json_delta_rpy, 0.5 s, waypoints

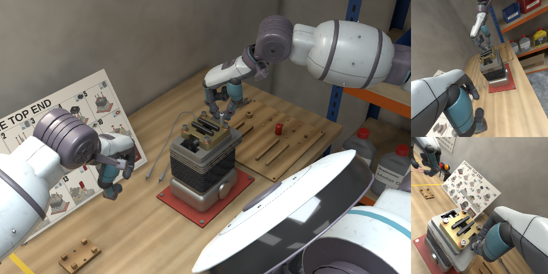R 637 -382 1047, 0 0 -100, 90 43 0, 0, tips 21 46 152, 24 70 155, 9 55 79. L 617 -43 1047, 1 0 -100, -49 87 0, 12, tips 24 -35 134, 26 -81 136, 9 -54 93. Base. Camera -30 322 1786, 55 -53 -65, -70 -71 -1

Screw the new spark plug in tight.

{"right": {"rotation": {"roll": 0.1, "pitch": -0.1, "yaw": -4.5}, "thumb": {"thumb_x": 1.8, "thumb_y": 11.7, "thumb_z": -3.9}, "index": {"index_x": 2.0, "index_y": -13.3, "index_z": -5.0}, "middle": {"middle_x": 0.0, "middle_y": 1.0, "middle_z": -1.5}}, "left": {"position": {"x": -0.2, "y": 0.0, "z": -0.1}, "thumb": {"thumb_x": 0.1, "thumb_y": 0.7, "thumb_z": 0.1}, "middle": {"middle_x": 0.0, "middle_y": 0.0, "middle_z": 0.1}}}
